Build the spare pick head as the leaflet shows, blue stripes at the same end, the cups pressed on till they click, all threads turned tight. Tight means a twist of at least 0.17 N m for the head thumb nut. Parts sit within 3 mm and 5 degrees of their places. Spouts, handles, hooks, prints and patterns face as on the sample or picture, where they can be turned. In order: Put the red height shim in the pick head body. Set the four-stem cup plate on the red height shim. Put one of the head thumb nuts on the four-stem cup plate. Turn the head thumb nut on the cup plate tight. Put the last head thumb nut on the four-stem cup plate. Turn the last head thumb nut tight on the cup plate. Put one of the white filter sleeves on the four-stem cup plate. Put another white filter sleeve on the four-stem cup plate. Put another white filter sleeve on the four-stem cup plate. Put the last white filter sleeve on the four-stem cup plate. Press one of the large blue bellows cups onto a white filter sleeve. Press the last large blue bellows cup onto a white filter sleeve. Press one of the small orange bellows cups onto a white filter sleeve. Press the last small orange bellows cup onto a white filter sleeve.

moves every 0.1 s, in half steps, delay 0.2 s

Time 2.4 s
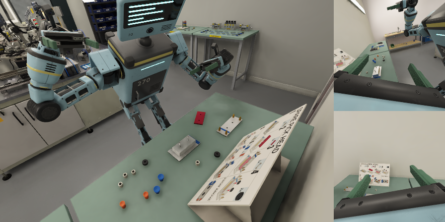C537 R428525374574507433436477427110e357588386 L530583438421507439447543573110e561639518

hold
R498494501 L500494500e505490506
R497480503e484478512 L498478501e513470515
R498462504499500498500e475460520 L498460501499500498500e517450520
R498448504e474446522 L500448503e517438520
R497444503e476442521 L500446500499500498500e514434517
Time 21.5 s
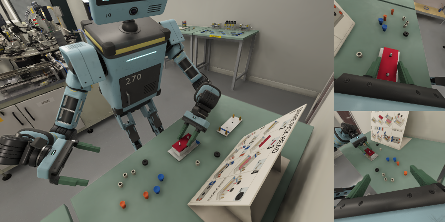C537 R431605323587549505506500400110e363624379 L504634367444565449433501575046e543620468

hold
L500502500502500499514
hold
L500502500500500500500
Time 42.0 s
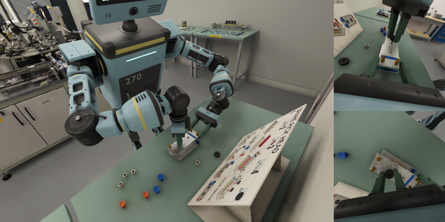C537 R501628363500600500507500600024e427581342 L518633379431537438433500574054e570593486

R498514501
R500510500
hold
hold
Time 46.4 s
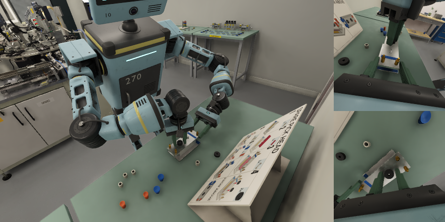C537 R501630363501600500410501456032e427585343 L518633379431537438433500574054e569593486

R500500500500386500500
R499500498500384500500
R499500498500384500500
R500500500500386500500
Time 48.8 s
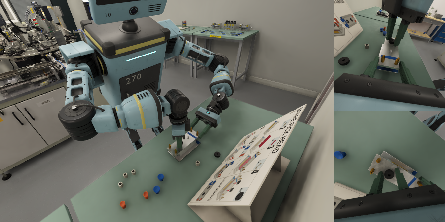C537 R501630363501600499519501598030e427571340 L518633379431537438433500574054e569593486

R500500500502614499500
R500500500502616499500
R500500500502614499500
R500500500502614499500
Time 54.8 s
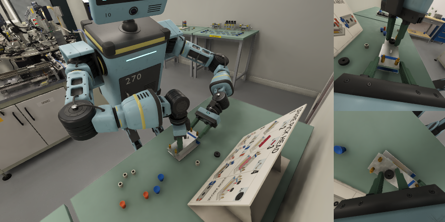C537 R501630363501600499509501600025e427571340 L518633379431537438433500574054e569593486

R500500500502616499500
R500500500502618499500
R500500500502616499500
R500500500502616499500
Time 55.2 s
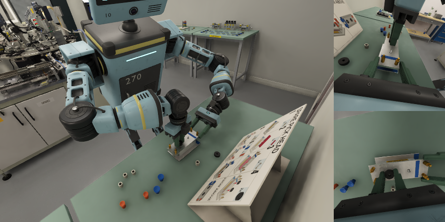C537 R501630363500600499582500557024e427573340 L518633379431537438433500574054e569593486

R500500500502616499500
R500500500500616497500
R500500500500616497500
R500500500500616497500
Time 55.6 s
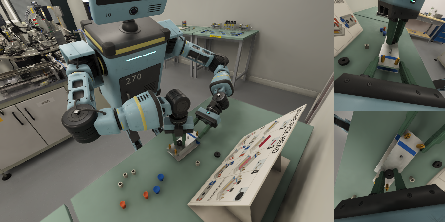C537 R501630363500600499596500474024e427576341 L517633379431537438433500574054e569593486

R500500500500618497500e497508500
R500500500500618497500
R500500500500616497500
R500502500499616498500
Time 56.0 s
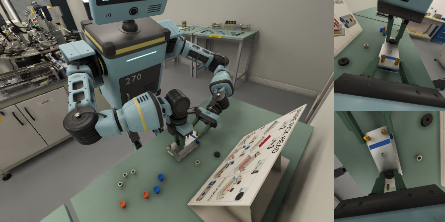C537 R501630363500600500541500409024e427578341 L517633379431537438433500575054e570594486

R500502500499616498500
R500502500499616498500
R500502500499616498500
R500500500500618500500
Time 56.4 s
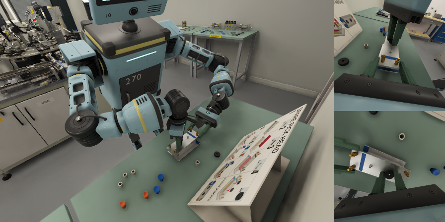C537 R501630363500600500456500410024e427582342 L517633379431537438433500575054e570593486

R501500502500618500500
R501500502499616498500
R501500502500616500500
R501500502500616500500
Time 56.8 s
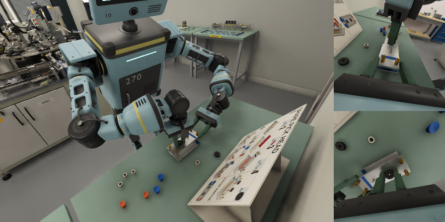C537 R501630363501600500403501477024e427586343 L517633379431537438434500575054e570594486

R501500502500616500500
R501500502500616500500
R500498500500608500500e502514509
R500498500500568500500
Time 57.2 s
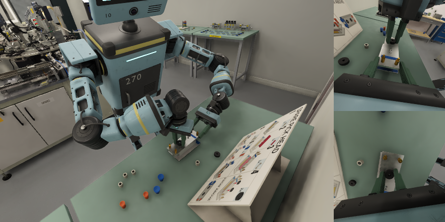C537 R501630363500600499420501560024e427591346 L518633379431537438433500575054e570593486

R500498500500524500500
hold
R501498502
R501498502500492500510
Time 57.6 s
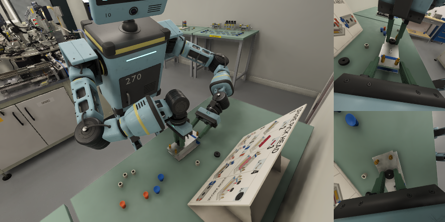C537 R501630363500600499442501581024e427592346 L518633379431537438433500574054e569593486

R501498502500452500508
R500500500500408500500
R499502498500388500500
R499502498498382501500
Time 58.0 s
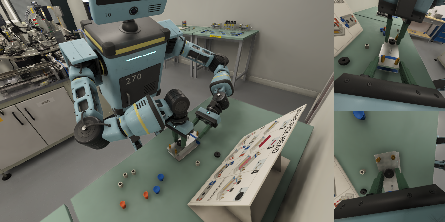C537 R501630363501600500417501556032e427590345 L518633379431537438433500574054e569593486

R500500500498382501500
R500500500500384500500
R500500500500384500500
R500500500500384500500
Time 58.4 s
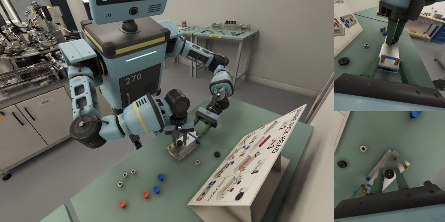C537 R501630363501600500408500461032e427585343 L518633379431537438433500574054e569593486

R500500500500384500500
R499500498498384501500
R500500500498384501500
R500500500500384500500
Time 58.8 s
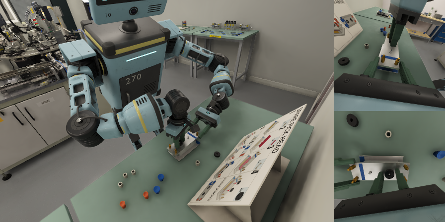C537 R501630363500600499461499408032e427581342 L518633379431537438433500574054e569593486

R500500500500384500500
R500500500500384500500
R498498501500384500500
R500498500500382500500
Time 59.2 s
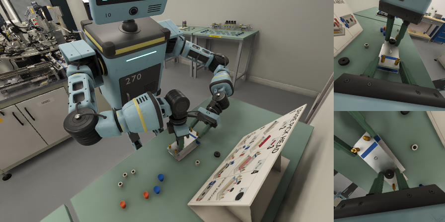C537 R501630363501600499546499411032e427578341 L518633379431537438433500574054e569593486

R500500500498382501500
R500500500498384501500
R500500500500384500500
R500500500500384500500
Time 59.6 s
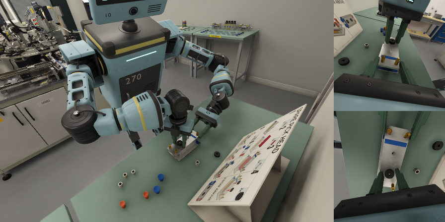C537 R501630363500600499598499479032e427575340 L518633379431537438433500574054e569593486

R500500500500384500500
R500500500500384500500
R500500500498384501500
R500500500498384501500
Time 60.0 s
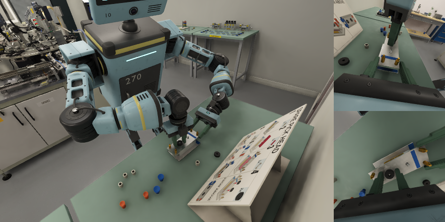C537 R501630363501600500578499562032e427573340 L518633379431537438433500574054e569593486

R500500500500382500500
R500500500500392500500
R500500500498432501500
R500500500
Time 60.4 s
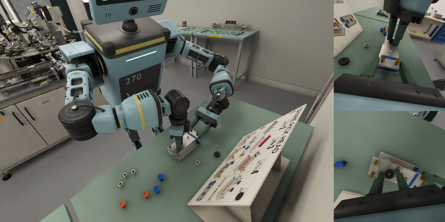C537 R501630363501600500498501600032e427571340 L518633379431537438433500574054e569593486

hold
hold
R500500500502548499468
R500500500502598499500
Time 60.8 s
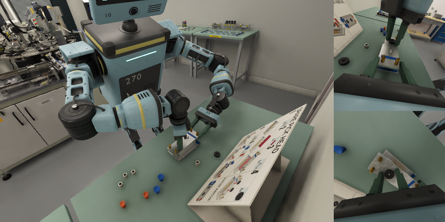C537 R501630363500600499494501600032e428570340 L518633379431537438433500574054e569593486

R500500500500616500500
R500500500500616500500e500504500
R500500500502616499500
R500500500502616499500
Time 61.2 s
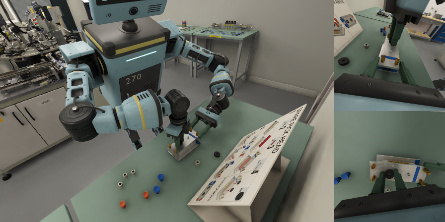C537 R501630363501600499567500574024e427572340 L517633379431537438433500574054e570593486

R500500500502616499500
R500500500502616499500
R500500500502616499500
R500500500502618499500
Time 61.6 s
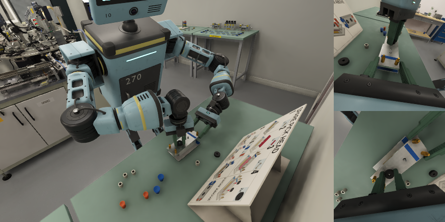C537 R501630363500600499600500496024e427575340 L518633379431537438433500574054e570593486

R500500500500618497500
R500500500500616497500
R500500500500616497500
R500500500500616497500
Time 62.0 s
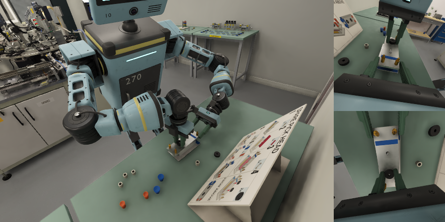C537 R501630363500600499560500420024e427578341 L517633379431537438433500574054e570593486

R500500500500616497500e497510503
R500500500500616497500
R500500500499616498500
R501500502499618498500
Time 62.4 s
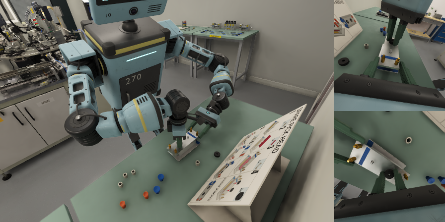C537 R501630363500600500477500403024e427581342 L517633379431537438433500575054e569593486

R501500502499618498500
R501500502500616500500
R500500500500616500500
R500500500499616498500
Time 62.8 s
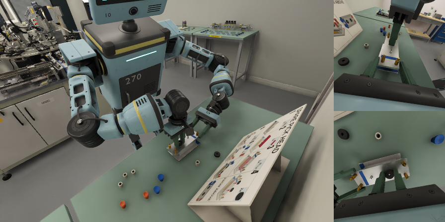C537 R501630363500600500406500466024e427585343 L518633379431537438433500575054e569593486

R500500500499616498500
R502500499500616500500
R503498500500616500500
R501498502499608498500e502514506
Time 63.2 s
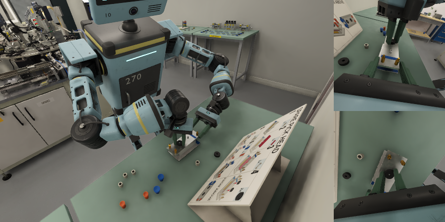C537 R501631363500600500414500551024e427590345 L518633379431537438433500574054e569593486

R500498500500568500500
R500498500500524500500
hold
hold
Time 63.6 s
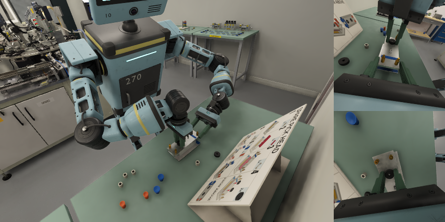C537 R501631363500600500442500581024e427592346 L518633379431537438433500574054e570593486

hold
hold
hold
R501496502
hold
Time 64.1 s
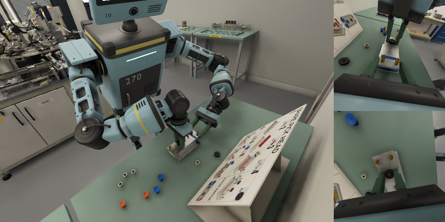C537 R501631363501600499441501581024e427592346 L518633379431537438433500574054e570594486

hold
R498496501500456500510
R498498501500412500508
R500500500500396500500
R499502498500394500500
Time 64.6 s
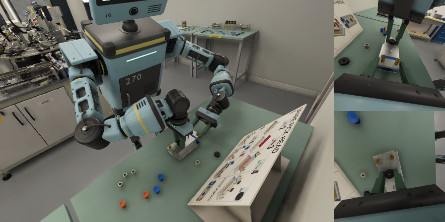C537 R501630363501600499419501558033e427590345 L518633379431537438433500574054e570593486

R499502498500394500500
R500500500498394501500
R500500500498394501500
R500500500500394500500
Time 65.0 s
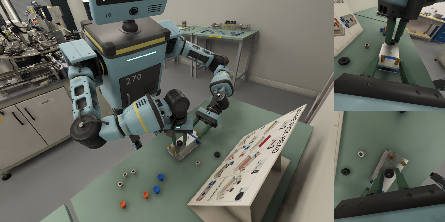C537 R501630363500600500402500482032e427586343 L518633379431537438433500574054e570593486

R498502501500394500500
R498502501500400500500
R500500500500438500500
hold
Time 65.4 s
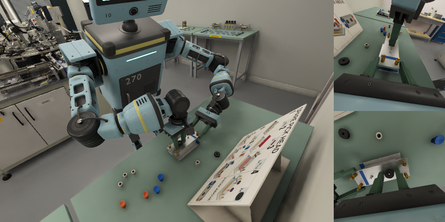C537 R501630363500600499443500418032e427582342 L518633379431537438433500574054e570593486

R500500500500498500500
hold
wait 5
R499502498500544500468
R499502498500590500500
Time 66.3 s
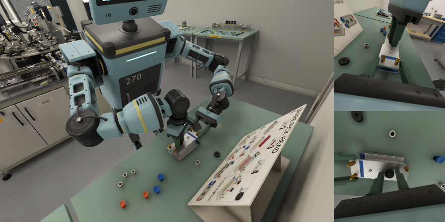C537 R501630363500600500451500413032e427582342 L518633379431537438433500574054e570593486

R500500500500606500500
R502500499500608500500
R502500499500608500500
R500500500500608500500
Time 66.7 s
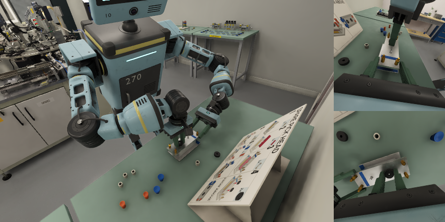C537 R501631363500600500405500468024e427586343 L518633379431537438433500574054e570593486

R500500500502608499500
R500500500500608497500
R500500500500608497500
R500500500502600499500e500514506
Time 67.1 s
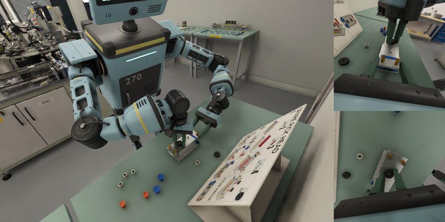C537 R501631363500600500408500539024e427590345 L517633379431537438433500574054e570593486

R500500500502562499500
hold
hold
R500500500499500498500
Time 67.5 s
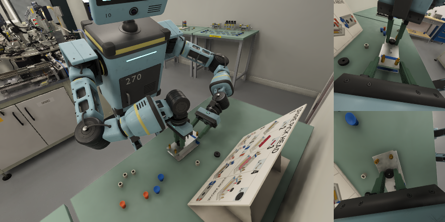C537 R501631363500600500444500583024e427592346 L517633379431537438433500574054e570594486

hold
hold
R500500500500452500510
R500500500500402500508
R500500500499384498500
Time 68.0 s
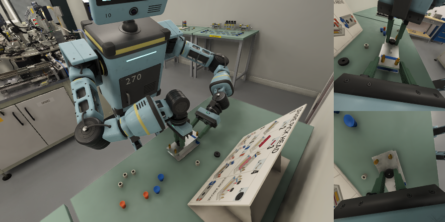C537 R501631363500600500433500574025e427591346 L517633379431537438433500574054e570594486

R500500500499384498500
R500500500500382500500
R500498500500382500500
R500500500500384500500
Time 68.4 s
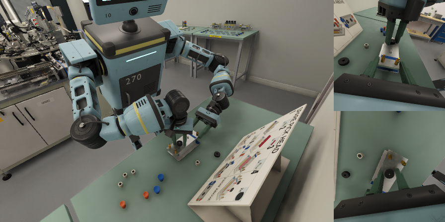C537 R501631363500600500400500495032e427586343 L517633379431537438433500574054e570594486

R500500500498384501500
R500500500498382501500
R500500500500382500500
R500500500500384500500
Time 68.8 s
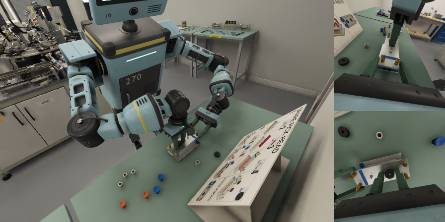C537 R501631363500600499441499419032e427582342 L517633379431537438433500574054e570594486

R500500500500384500500
R500500500500384500500
R500500500500382500500
R500500500500384500500
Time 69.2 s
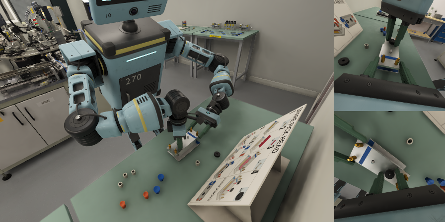C537 R501631363500600499524499403032e427579341 L517633379431537438433500574054e570594486

R500500500500384500500
R500500500500382500500
R500500500500382500500
R500500500498384501500
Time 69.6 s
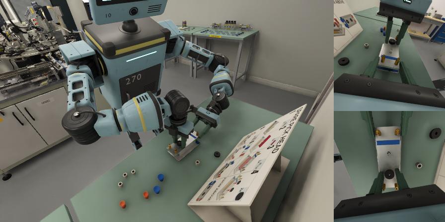C537 R501631363501600500591499458032e427576340 L517633379431537438433500574054e570594486

R500498500498384501500
R500500500500382500500
R500502500500382500500
R500500500500384500500
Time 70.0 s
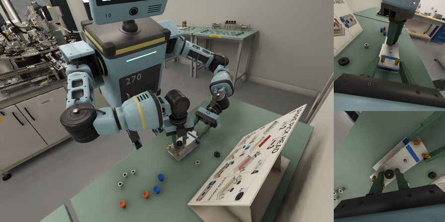C537 R501631363501600499590500543032e427573340 L517633379431537438433500574054e570593486

R500498500498382501500
R500500500498382501500
R501500502500392500500
R500500500500434500500
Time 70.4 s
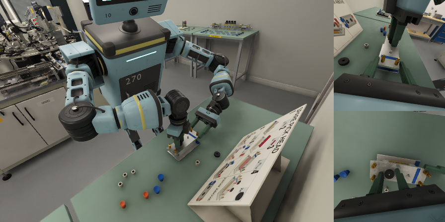C537 R501631363500600499523501597032e427571340 L517633379431537438433500574054e570593486

R500500500500476500500
R500500500
hold
R500500500500508500468
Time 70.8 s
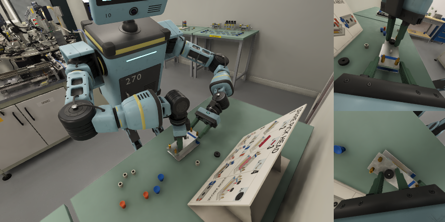C537 R501631363501600499493501600032e427571340 L517633379431537438433500574054e570594486

R500500500500548500500
R500500500500592500500e500500500
R500500500500614500500
R500500500502616499500
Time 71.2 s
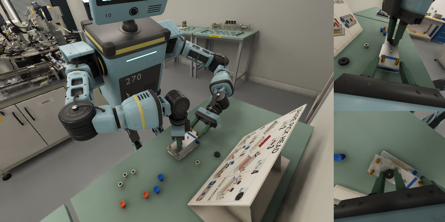C537 R501631363501600499529501596024e427571340 L517633379431537438433500574054e570594486

R500500500502616499500
R500500500502616499500
R501500502502616499500
R501500502502618499500
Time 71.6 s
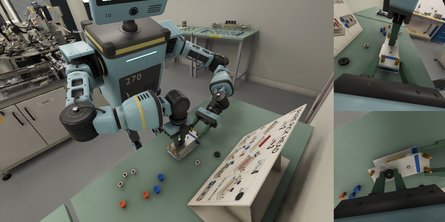C537 R501631363500600499592500539024e427573340 L517633379431537438433500574054e570593486

R501500502502616499500
R500500500500616497500
R500500500500616497500
R500500500500618497500
